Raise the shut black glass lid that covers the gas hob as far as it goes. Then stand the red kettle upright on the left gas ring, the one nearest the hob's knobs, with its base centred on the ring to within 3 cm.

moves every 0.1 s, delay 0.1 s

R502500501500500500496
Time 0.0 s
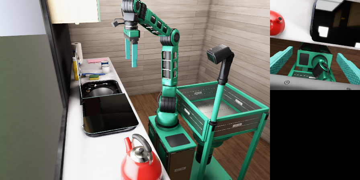C527 R496581489499600500474500597128e563559552

R503504499500499500500
R505511498500498500487
R509523496500495500500
R512535494500492500489
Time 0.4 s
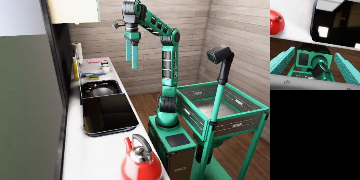C527 R497585488499600500471500596115e563560553

R514543493500491500500
R515547492500490500489
R514539493499492499500
R509523496499495499500e497497486
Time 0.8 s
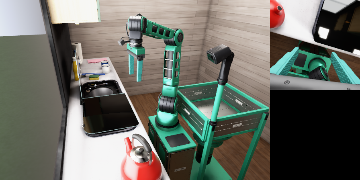C527 R502604485499600501458499591093e569560556

R506514498499497500500e494497484
R505512498500497500500
R505511498500497500500
R504511498500498500500
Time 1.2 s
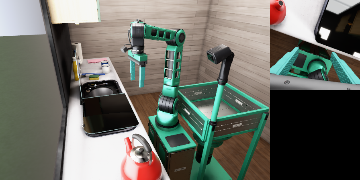C527 R504611484499600500453499589093e572560554

R504511498500498500500
R505511498500497500500
R505509498500497500488
R504505499
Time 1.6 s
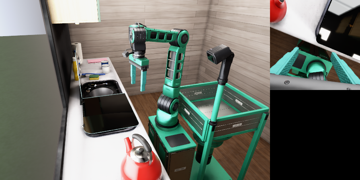C527 R506616483498600500450499587093e575559547

R503503499500499500500
R503503499500499500500
R503503499500498500500
R504502499
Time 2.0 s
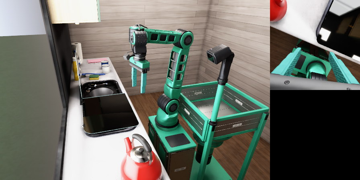C527 R506620482498600500448499586081e580559539

R504502500500499500500
R504503499500499500500
R504503499501498500500
R504503499
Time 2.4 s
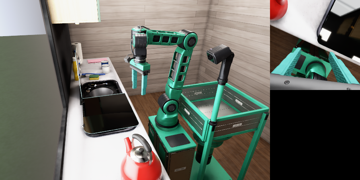C527 R507622482499600500446499584081e585559535

R503503499500499500500
R504503499500499500500
R504504499500499500500
R504504499500498500500
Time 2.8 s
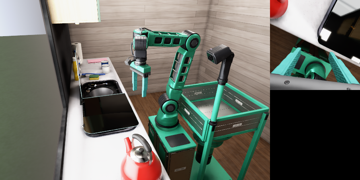C527 R508625482499600500445499583081e588560532

R503503499
R504506499500498500490
R507519498502495502500e516505480
R508531497505492505483e532511466
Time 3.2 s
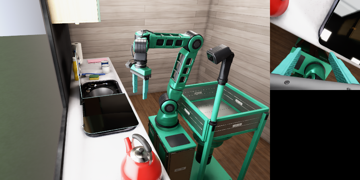C527 R509629481499600500442499581081e592561529

R508532498508492509500
R505530499511493511492
R504527500512493512500
R503527501513493512492
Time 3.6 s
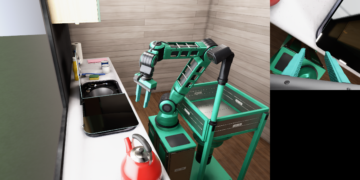C527 R511644480486598513434481572057e612570513

R503526501513494512500e530534452
R503525501512496512500e523527468
R502514502507498507500e506508490
Re490490505
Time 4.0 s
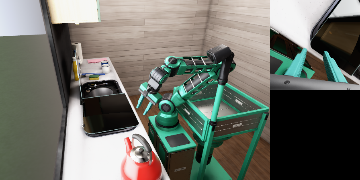C527 R511655480470591528433458562049e629585496

R502499500500500501500e482482513
Re480481513
Re478481512
Re476481511
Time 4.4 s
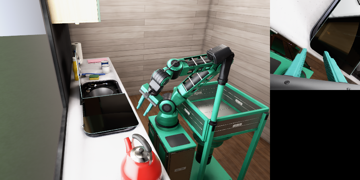C527 R511655480468590529434457562049e629582504

Re475481510
Re474482510
Re473482509
Re472482509
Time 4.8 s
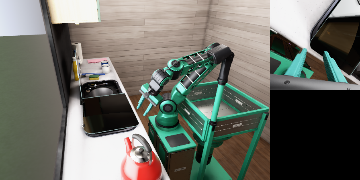C527 R511655480468590529434457562049e624576513

Re472483507
Re471484507
Re470484507
Re469484506
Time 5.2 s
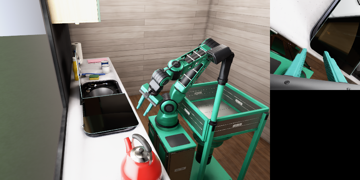C527 R511655480468590529434457562049e618571521

Re468485505
Re467485504
Re466486504
Re467487503
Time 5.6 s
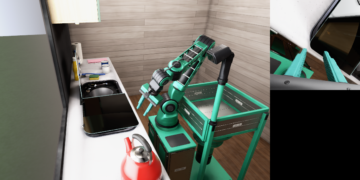C527 R511655480468590529434457562049e610567528

Re466487503
Re465488502
Re465489501
Re466490500
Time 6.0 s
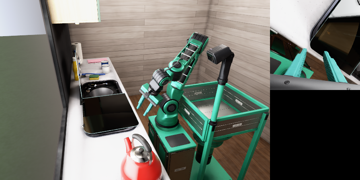C527 R511655480468590529434457562049e603564533

Re466490499
Re467491498
Re468492497
Re468492497
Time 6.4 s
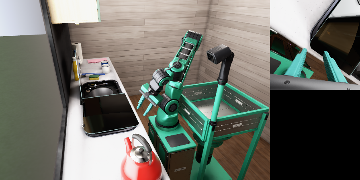C527 R511655480468590529434457562049e595562537

Re470493496
Re471494495
Re472494494
Re474495494
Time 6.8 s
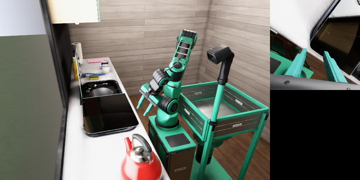C527 R511655480468590529434457562049e588560539

Re476496493
R501499501e477496493
Re478496493
Re479497492
